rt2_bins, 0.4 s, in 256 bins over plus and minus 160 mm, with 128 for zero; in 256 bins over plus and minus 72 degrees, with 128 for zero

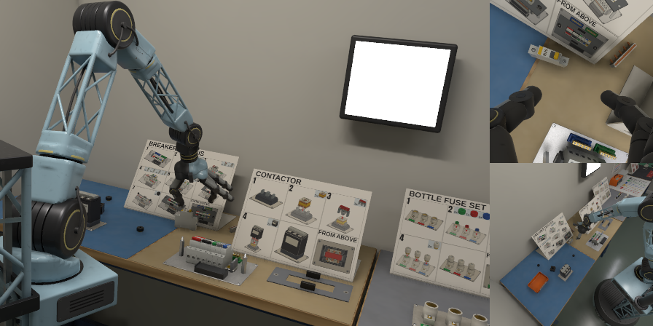R 707 201 142, 37 12 -92, 70 -69 19, 83, tips 0 -54 176, 30 125 157, 0 52 178, -30 124 157. Base. Camera -426 -976 680, 74 63 -23, 66 -74 11

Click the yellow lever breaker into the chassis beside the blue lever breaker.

0 143 168 118 140 135 108 115 128 128 128 128 128 128 128 128 128 128 128 127 128 128 128
